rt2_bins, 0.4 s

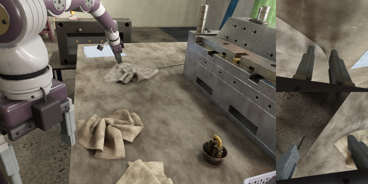R 413 16 936, 0 0 -100, 0 100 0, 94. L -33 832 785, -7 40 -91, -78 55 30, 30. Camera 675 -127 1198, -45 76 -47, 85 52 4

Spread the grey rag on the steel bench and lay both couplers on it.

0 128 128 128 128 128 128 0 132 121 155 128 126 132 164
